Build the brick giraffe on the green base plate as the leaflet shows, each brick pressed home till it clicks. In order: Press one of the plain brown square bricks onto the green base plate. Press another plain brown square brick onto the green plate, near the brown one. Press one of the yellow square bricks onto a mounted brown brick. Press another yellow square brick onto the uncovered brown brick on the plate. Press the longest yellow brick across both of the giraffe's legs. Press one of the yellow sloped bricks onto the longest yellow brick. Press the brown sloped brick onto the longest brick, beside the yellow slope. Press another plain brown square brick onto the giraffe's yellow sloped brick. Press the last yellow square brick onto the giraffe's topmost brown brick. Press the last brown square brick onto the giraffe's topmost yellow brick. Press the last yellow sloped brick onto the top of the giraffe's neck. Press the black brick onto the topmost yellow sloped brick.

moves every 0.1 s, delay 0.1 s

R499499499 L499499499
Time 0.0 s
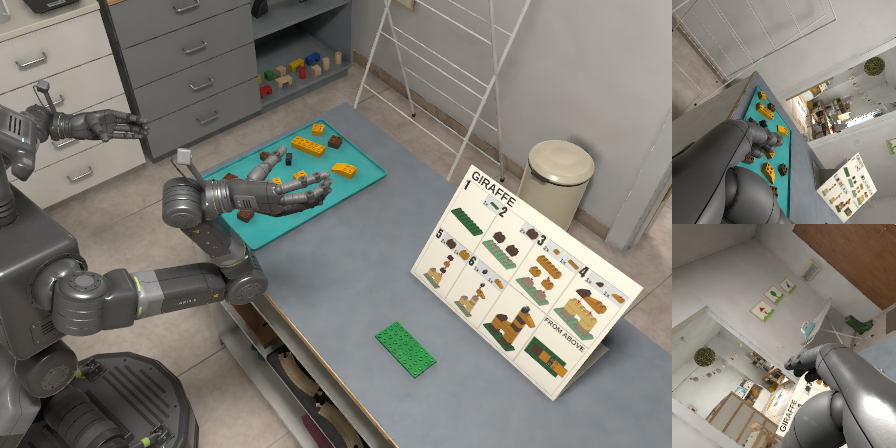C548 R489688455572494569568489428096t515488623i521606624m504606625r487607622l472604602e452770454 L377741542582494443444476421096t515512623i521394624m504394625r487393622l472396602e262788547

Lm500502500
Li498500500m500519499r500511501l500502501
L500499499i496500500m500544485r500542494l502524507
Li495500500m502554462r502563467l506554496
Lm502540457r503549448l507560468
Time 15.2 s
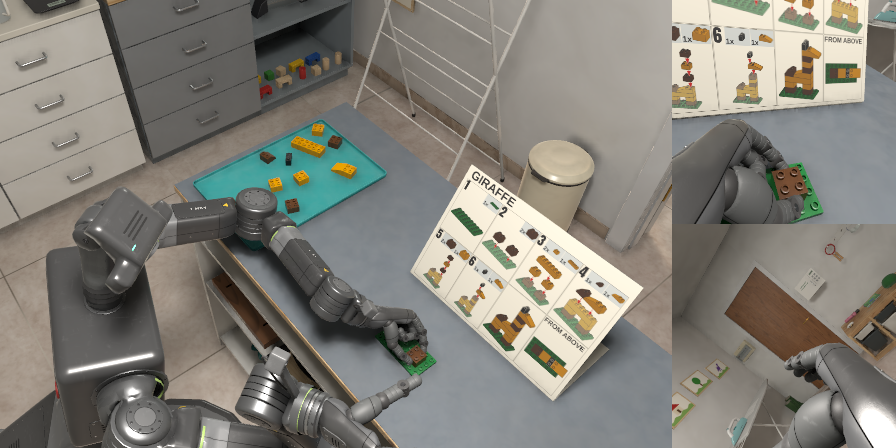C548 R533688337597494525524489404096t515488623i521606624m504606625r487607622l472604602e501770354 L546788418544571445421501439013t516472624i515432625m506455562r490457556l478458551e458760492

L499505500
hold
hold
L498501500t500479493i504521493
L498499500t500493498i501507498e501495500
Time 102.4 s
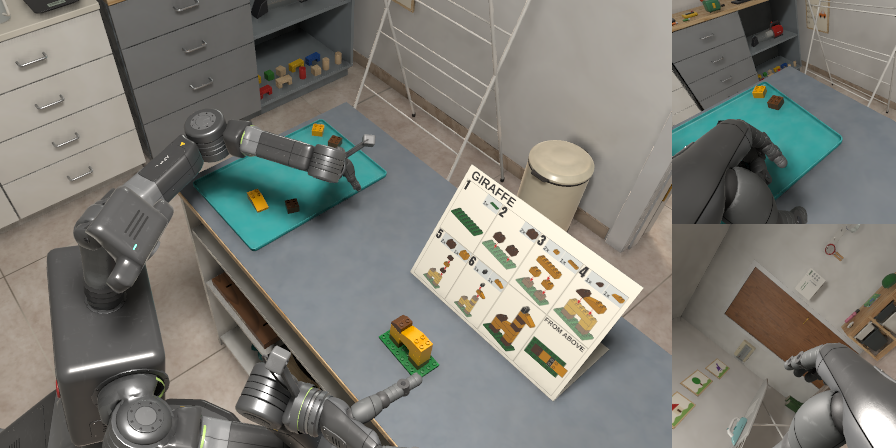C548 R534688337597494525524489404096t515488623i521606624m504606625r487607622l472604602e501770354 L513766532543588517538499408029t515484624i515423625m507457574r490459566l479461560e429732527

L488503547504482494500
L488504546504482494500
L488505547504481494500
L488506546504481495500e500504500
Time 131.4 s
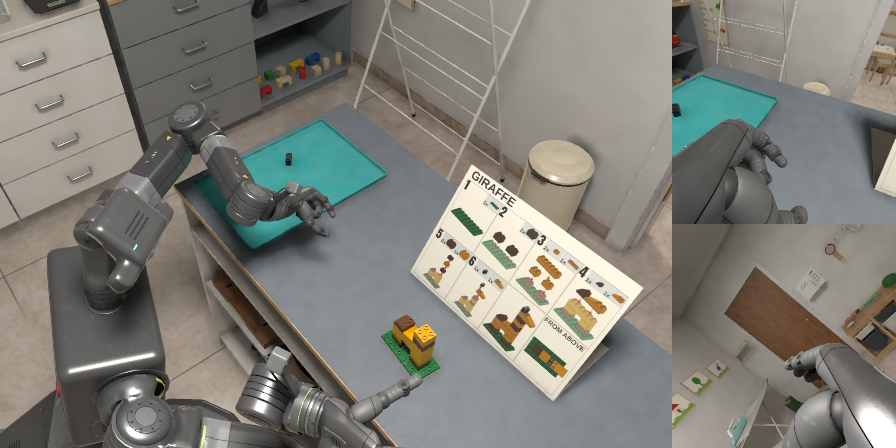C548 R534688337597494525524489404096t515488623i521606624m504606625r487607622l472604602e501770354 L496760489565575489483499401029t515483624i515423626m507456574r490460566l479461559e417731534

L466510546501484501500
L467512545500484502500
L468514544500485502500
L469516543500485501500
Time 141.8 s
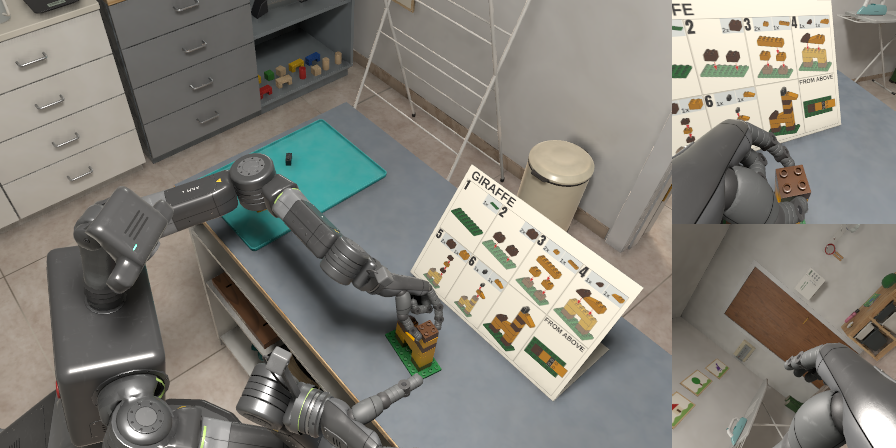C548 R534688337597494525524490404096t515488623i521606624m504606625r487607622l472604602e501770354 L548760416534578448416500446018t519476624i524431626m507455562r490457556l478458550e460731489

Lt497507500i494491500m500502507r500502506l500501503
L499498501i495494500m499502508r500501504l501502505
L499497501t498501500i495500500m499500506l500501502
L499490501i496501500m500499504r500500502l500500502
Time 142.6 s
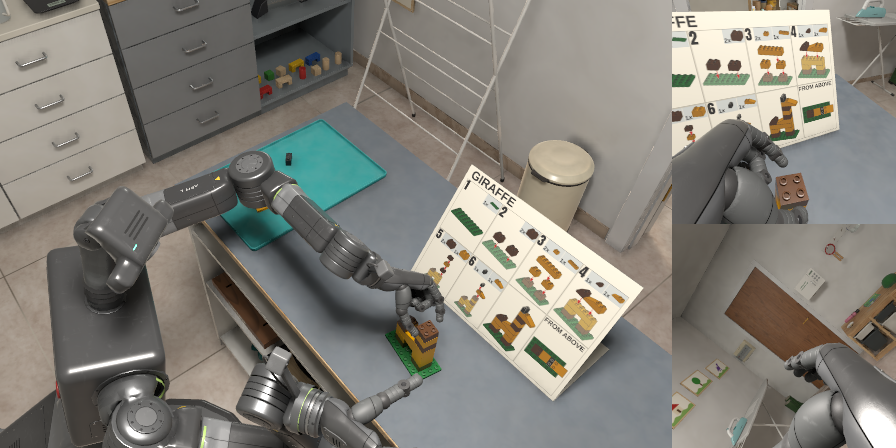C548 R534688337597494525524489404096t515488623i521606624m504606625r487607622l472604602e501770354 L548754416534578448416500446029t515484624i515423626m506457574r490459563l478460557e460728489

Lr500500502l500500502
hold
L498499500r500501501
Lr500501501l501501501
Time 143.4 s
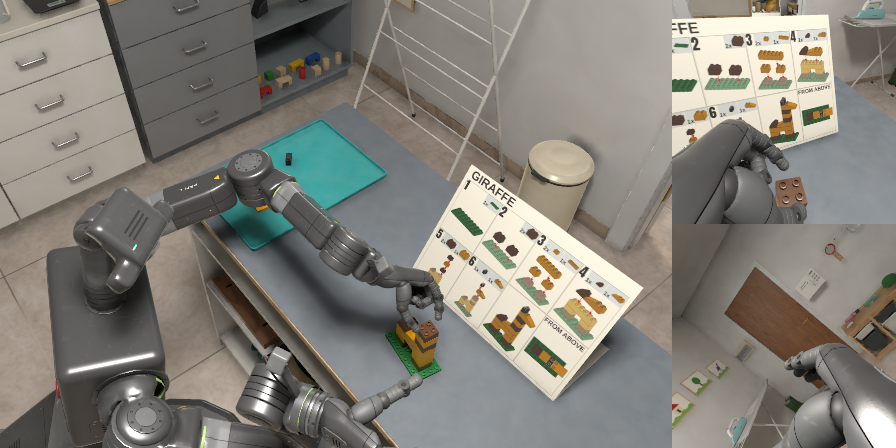C548 R534688337597494525524489404096t515488623i521606624m504606625r487607622l472604602e501770354 L548753416534578448416500446021t515479624i516429626m506457574r490460566l479461560e460728489

L498499501t499496500i499507500
Lt500496500i500507499
Lt500496500i500507500
Lt500495500i501506500
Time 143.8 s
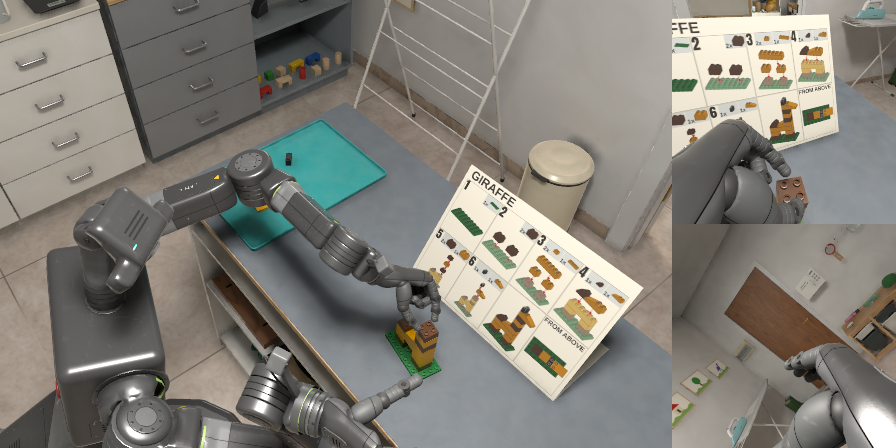C548 R534688337597494525524489404096t515488623i521606624m504606625r487607622l472604602e501770354 L547753416534578448416500446012t515474624i515438626m506457574r490460566l479461560e460728489

Lt500495500i501506500
Lt500495500
Lt500495500
Lt500495500
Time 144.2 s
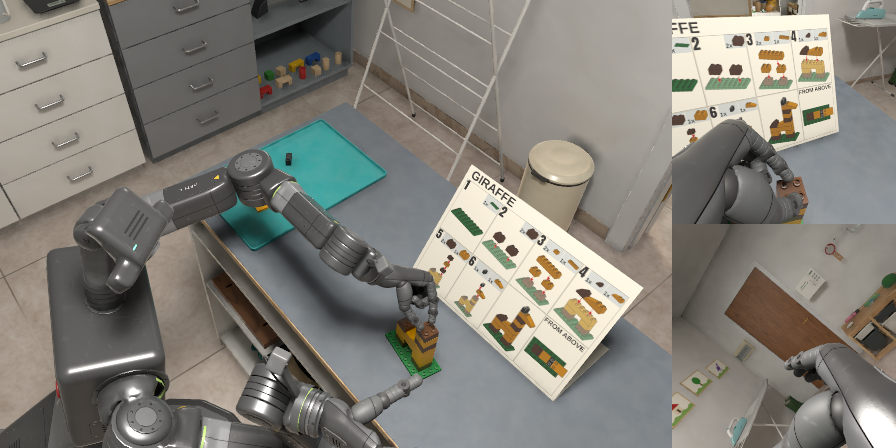C548 R534688337597494525524489404096t515488623i521606624m504606625r487607622l472604602e501770354 L547753416534578448416500446003t515468625i516443626m506457574r490460566l479461560e460728489

Lt500495500
Lt500497499i500503499
Lt500491497i501510497m500500498r500500499l500499498
Lt500497499i500502499m500500499r499500500l500500499
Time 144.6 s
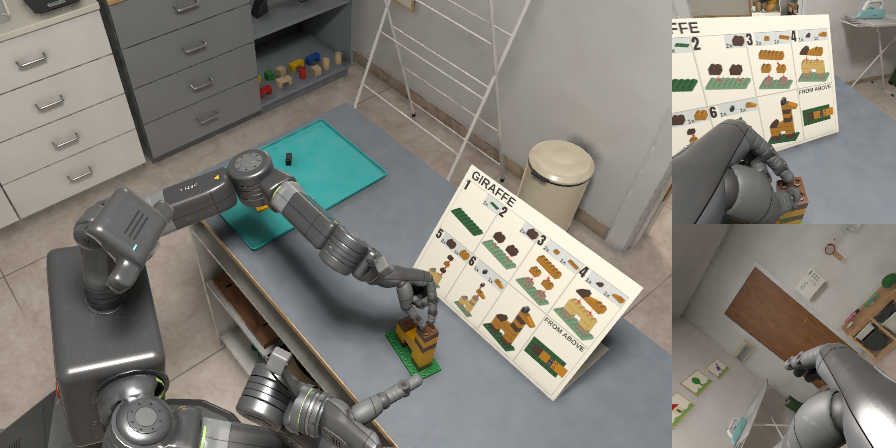C548 R534688337597494525524489404096t515488623i521606624m504606625r487607622l472604602e501770354 L547753416534578448416500446000t515462623i517447625m506457574r490460566l479461560e460728489

Lt500493498i501506498m500500498r500500499l500500498
Lt501493498m500500497r500500497l501500497
Lt501489496i502511496m500500497
Lt500496499i500503499m500500497r500500497l501499497
Lt500503501i499495501m500500504r500500502l500500502
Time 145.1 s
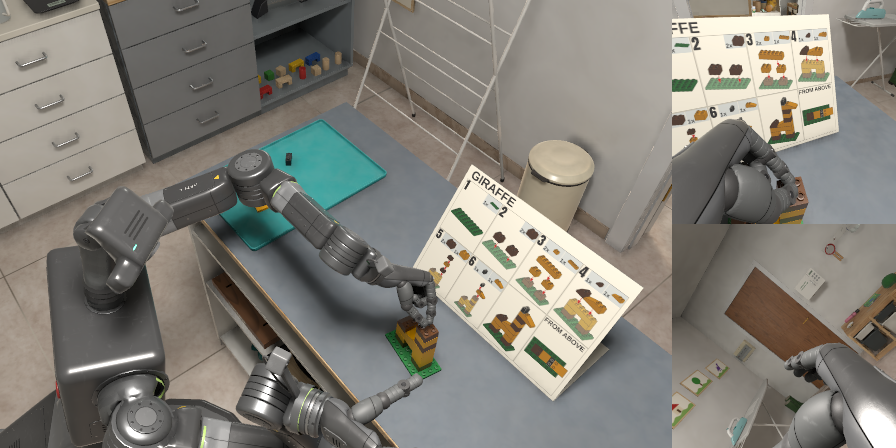C548 R534688337597494525524489404096t515488623i521606624m504606625r487607622l472604602e501770354 L547753416534578448416500446000t515459623i517449624m506456570r490460563l479461556e460728489

Lm500501503r500500502l500500502
Lt500502501m500500503
Lm500500501r500500502l500500502
L499503501
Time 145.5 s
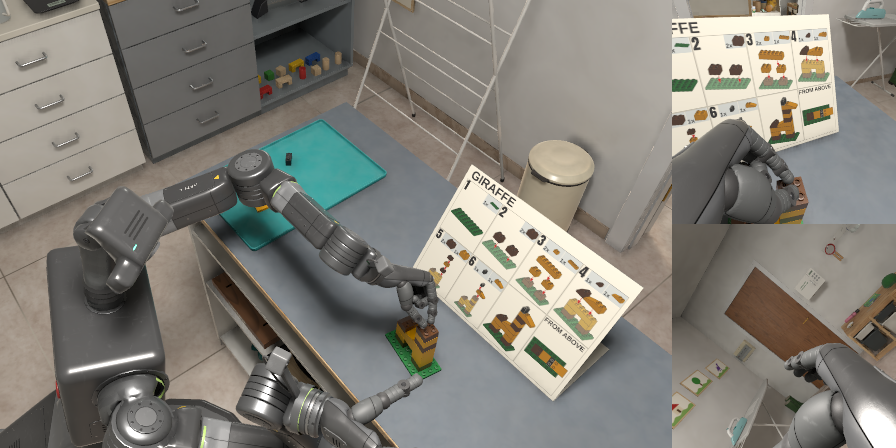C548 R534688337597494525524489404096t515488623i521606624m504606625r487607622l472604602e501770354 L547753416534578448416500446000t515462624i516444625m506457573r490460564l479461558e460728489

L499507501
L499510501
L498509501
L498511500
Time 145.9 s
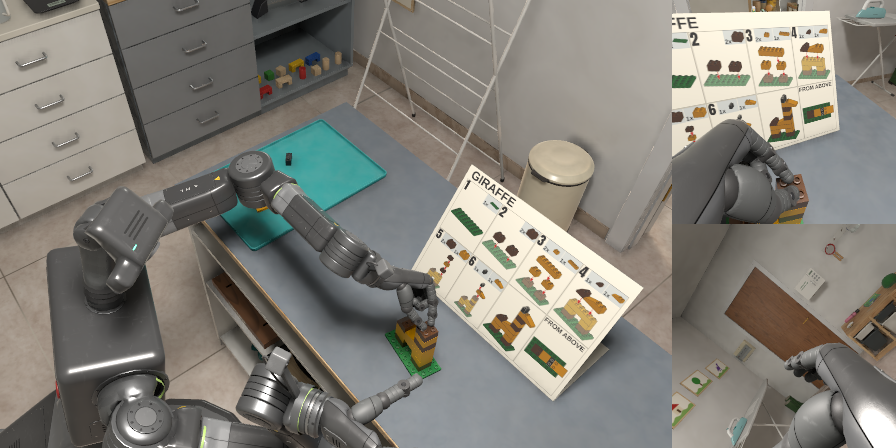C548 R533688337597494525524489404096t515488623i521606624m504606625r487607622l472604602e501770354 L548755416535578447416501446000t516462624i516445625m506457574r490460566l479461559e460730489

L498514500t499497499i500502499e501504500
L499514500t500493498i501506498m500500498r500499498l500500499
L498513500t499489496i501511496m500500497r500500497l500500497
L498507499t499485494i502515494m500500497
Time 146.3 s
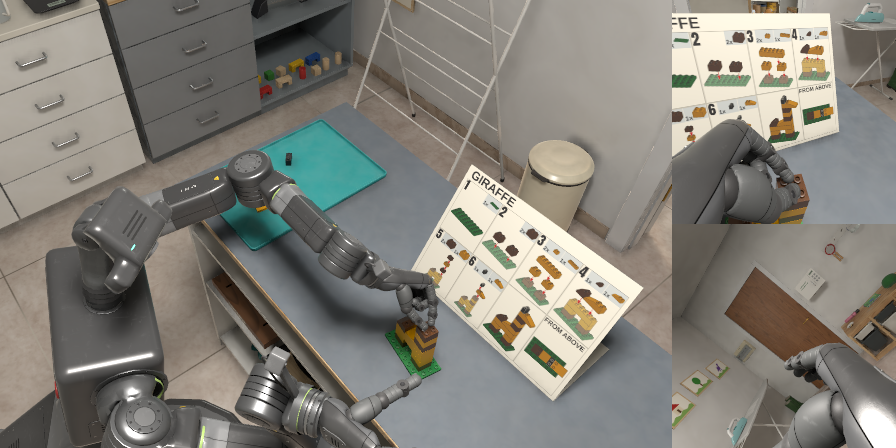C548 R533688337597494525524489404096t515488623i521606624m504606625r487607622l472604602e501770354 L548756417536577447416502446000t518458623i517446624m506457573r490460565l479461559e460730490

L497500499i502514494m500500497r500500497l501499497
L497492499m500500497r500500497
L497485499m500500497r500500497l501499498
L498485500t500488495i501512495m500500497r500500497l500500498
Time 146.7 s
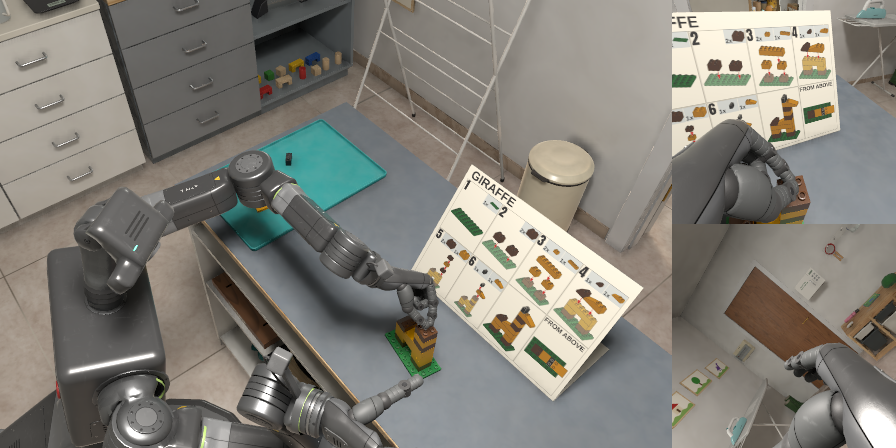C548 R534688337597494525524490404096t515488623i521606624m504606625r487607622l472604602e501770354 L548754416534578447416500446000t517457623i518447624m506457569r490460561l479460555e460728489

Lt500489495m500500497l500500498
Lt500489496m500500497r500499497l500500498
Lt500490496i502511496m500500497l500499498
Li502510496m500499498r499499498
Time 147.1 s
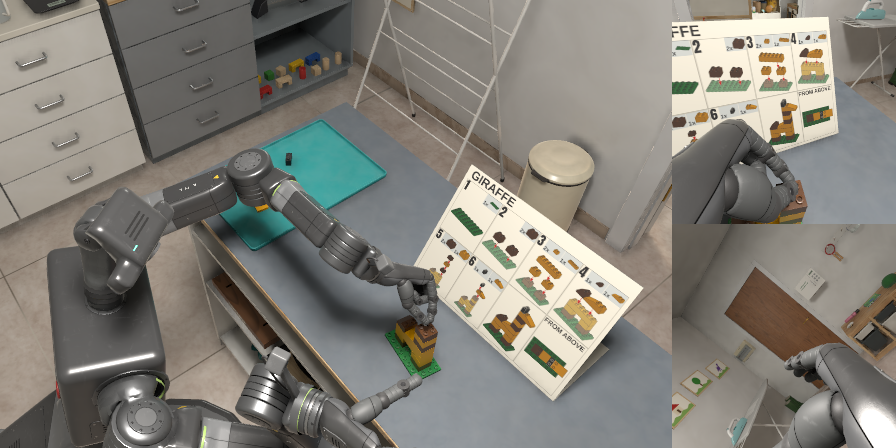C548 R534688337597494525524489404096t515488623i521606624m504606625r487607622l472604602e501769354 L548752416534578448416500446000t517458623i517448624m506456565r491459557l479459552e460728488

L493497506t500493497i501507497r499500500
L484493518t499506500i500495500m500500504r500501502l500500501
L475491531499500499500t498521502i498480502r500500505l501502505e483496535
L468494540t498525502i498476502m500501508r500501505l500501504e476498544
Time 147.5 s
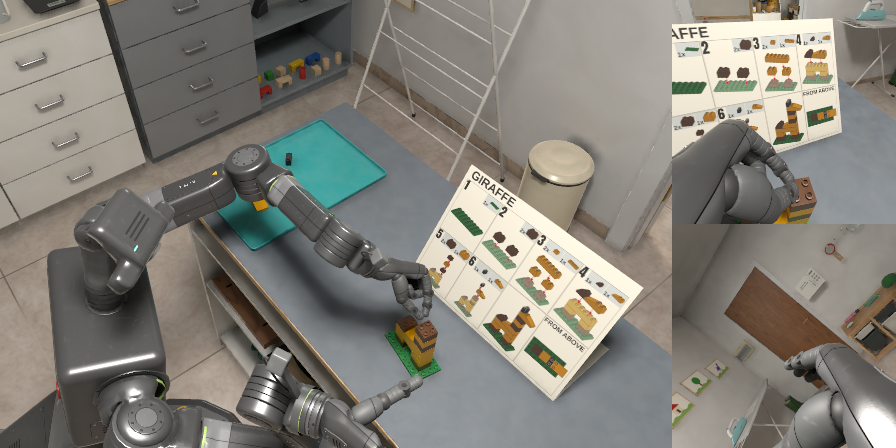C548 R534688337597494525524490404096t515488623i521606624m504606625r487607622l472604602e501769354 L542750422535578447416500446001t516465623i516441625m506456567r490460559l479459553e456727496

L464497544499501500500t499519501l500501506e471502547
L463499545m500500505r500500502l500501504e468504545
L464501545500501500500r500500502e465506543
L464501545500501500500r500500502e461509542
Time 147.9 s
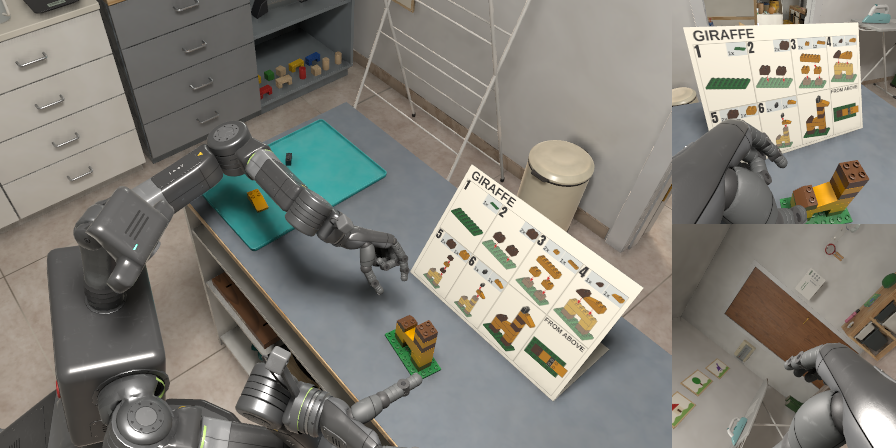C548 R534688337597494525524489404096t515488623i521606624m504606625r487607622l472604602e501770354 L528749441535577446416501446028t515483624i515423626m506457574r490460563l478461559e443728515

L463502545499501500500r500500502e457510540
L463502545e454508536
L463503545499501500500r500499502e450508533
L464502544
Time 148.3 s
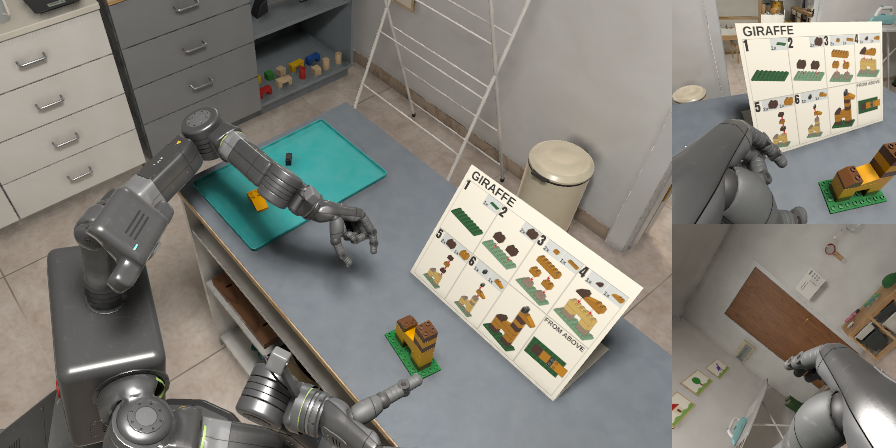C548 R534688337597494525524489404096t515488623i521606624m504606625r487607622l472604602e501770354 L513750459535576445415500447029t515484624i515423626m506457574r490460565l479461559e424731531

L463504545
L464504544500501500500
L464505544
L464505543499501500500
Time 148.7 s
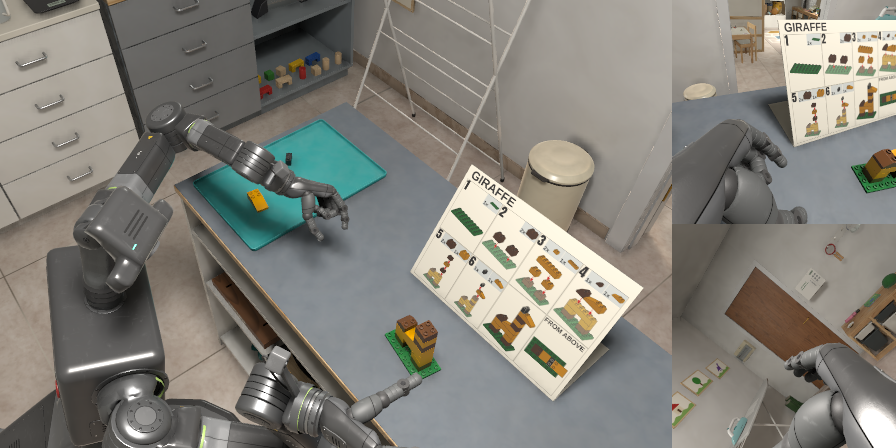C548 R533688337597494525524489404096t515488623i521606624m504606625r487607622l472604602e501770354 L498752477535576445415501448029t515484624i515423626m506457574r490459566l479461559e400736540

L464506544
L464506544499501500500
L464507543
L465508543
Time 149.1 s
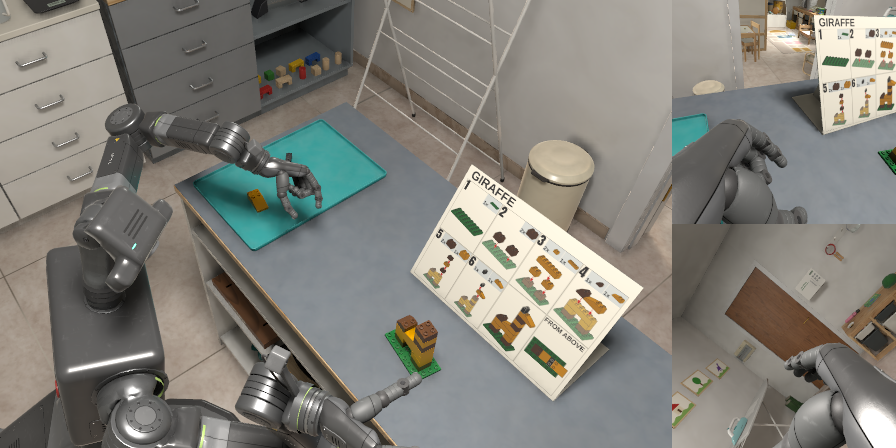C548 R533688337597494525524489404096t515488623i521606624m504606625r487607622l472604602e501770354 L483755496534575443414500448029t515484624i515423626m506457574r490459566l479461559e375740541

L465509543500501500500
L465510543
L464512543499501499500
L465513543e459502484
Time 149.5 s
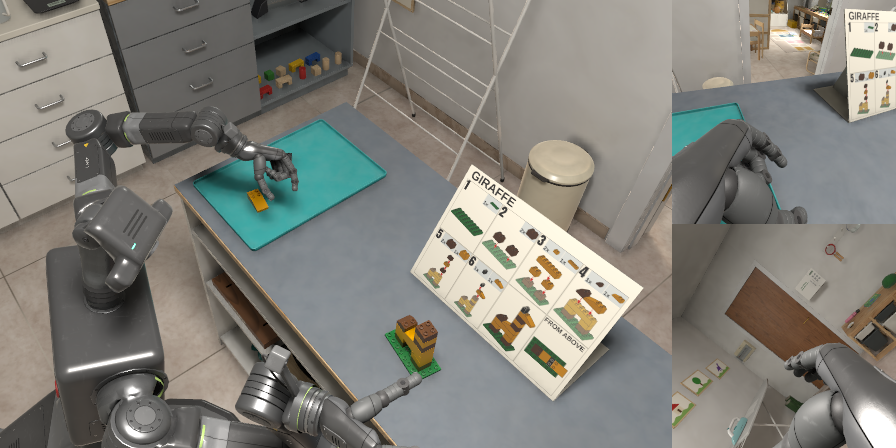C548 R533688337597494525524489404096t515488623i521606624m504606625r487607622l472604602e501770354 L469760514534574442414500449029t515484624i515423626m506457574r490459566l479461559e354740535

L465516542e466505484
L466518541500501500500e471505485
L468522539e477503487
L470526536500501500500e482503489
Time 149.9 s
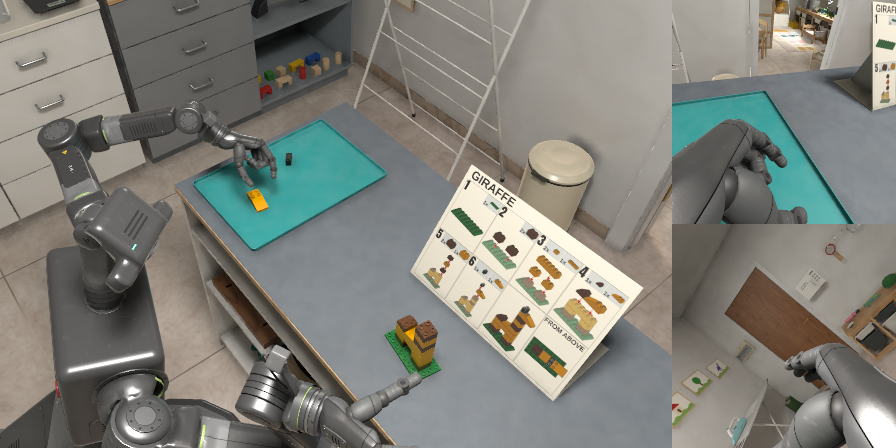C548 R533688337597494525524489404096t515488623i521606624m504606625r487607622l472604602e501770354 L455768531534573441414500450029t515484624i515423626m506457574r490459566l479461559e341742529

L477528526
L486527516
L494519507
L498509502
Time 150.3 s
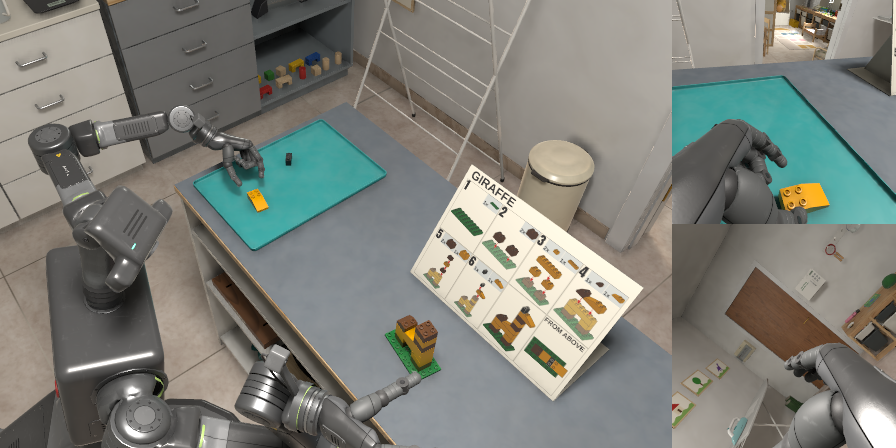C548 R533688337597494525524489404096t515488623i521606624m504606625r487607622l472604602e501770354 L448779539534573441413500450029t515484624i515423626m506457574r490459566l479461559e338743527

L500501499500500500500
hold
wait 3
L500498498
L501498497
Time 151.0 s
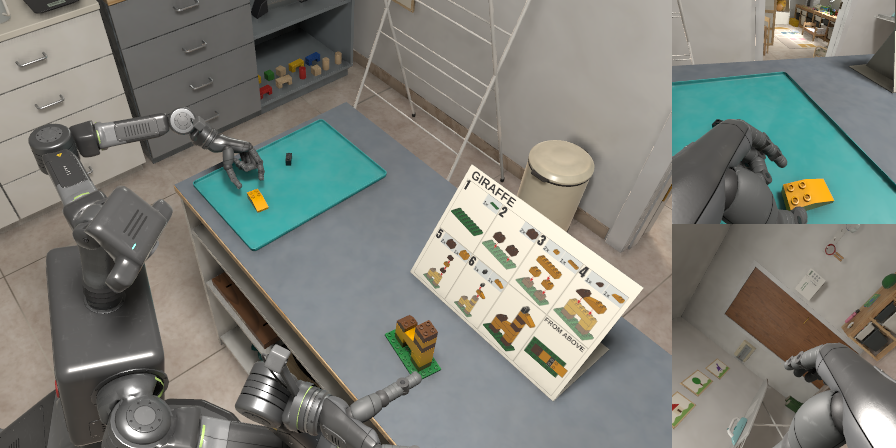C548 R533688337597494525524489404096t515488623i521606624m504606625r487607622l472604602e501770354 L448779539534573440413500450029t515484624i515423626m506457574r490459566l479461559e338743527

hold
hold
hold
L502506494
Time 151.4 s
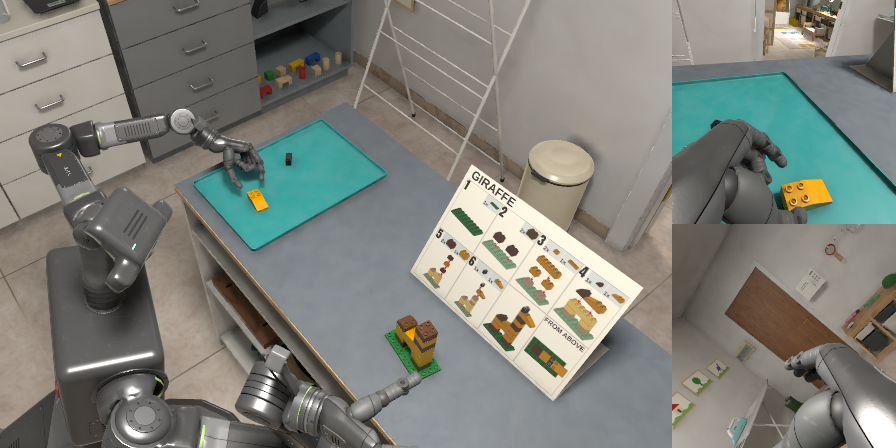C548 R533688337597494525524489404096t515488623i521606624m504606625r487607622l472604602e501770354 L448779539534573441413500450029t515484624i515423626m506457574r490459566l479461559e338743527

L504513490
L504516490
L503514493
L501512496
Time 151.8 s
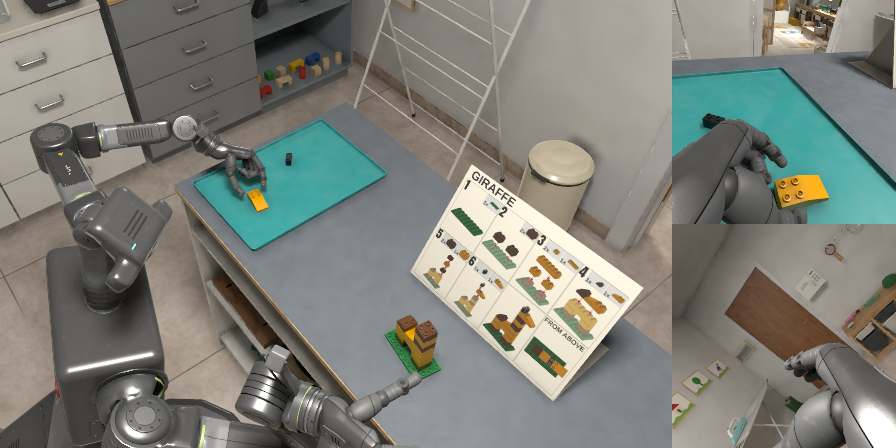C548 R533688337597494525524489404096t515488623i521606624m504606625r487607622l472604602e501770354 L450784536534573440413500450029t515484624i515423626m506457574r490459566l479461559e339743528

L500509498
L500504499
hold
hold
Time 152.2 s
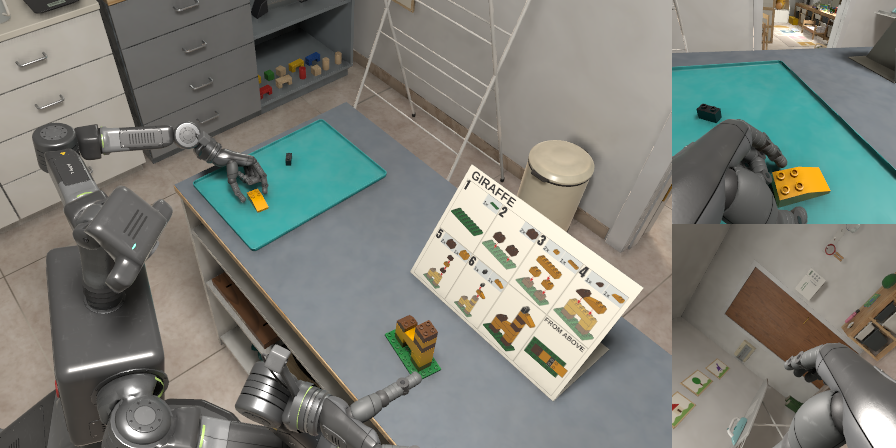C548 R533688337597494525524489404096t515488623i521606624m504606625r487607622l472604602e501770354 L450788536534573440413500450029t515484624i515423626m506457574r490459566l479461559e339743528

hold
Lt500494500i500507500
Lt500489500i500513500
Lt500494500i500506500
Lt501494499i501507498m500500499r500500499
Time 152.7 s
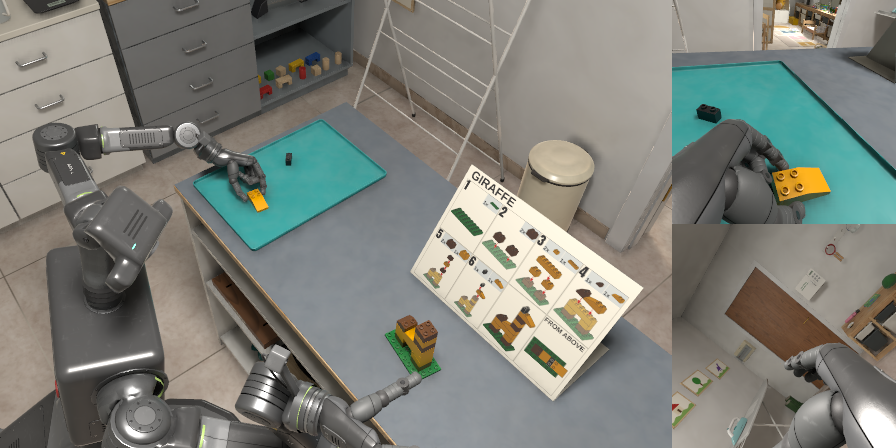C548 R533688337597494525524489404096t515488623i521606624m504606625r487607622l472604602e501770354 L450788536534573440413500450017t515476625i515431626m506457574r490459566l479461559e339743528

Lt501490498i502511497m500500497r500500497l501499498
Lt501485497i502515496
L500491498m500500497r500500497l501500497
L501478497t501485496m500500497r500500497l500500498
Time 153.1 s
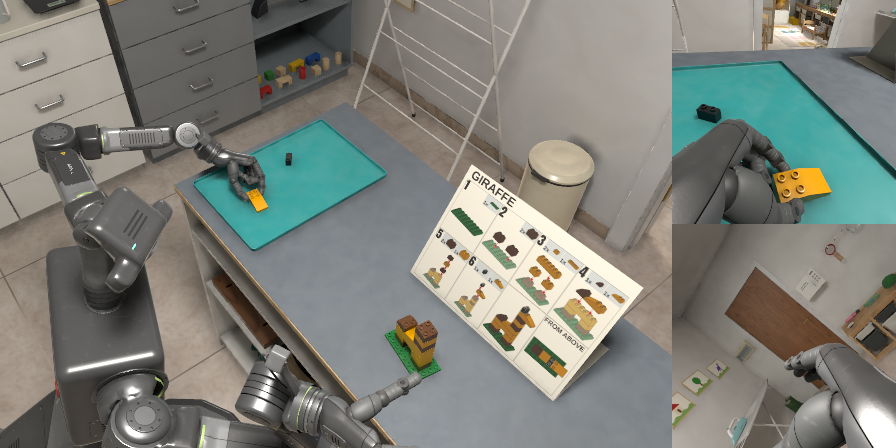C548 R533688337597494525524489404096t515488623i521606624m504606625r487607622l472604602e501770354 L450787536534573440413500450015t515475624i515433625m507456571r490459563l479460557e339743528

L506466490m500500497r500500497l500500498
L515460479500501500500m500500497r500500497l500500498
L524461468
L530467462m500500497r500500497l500499498
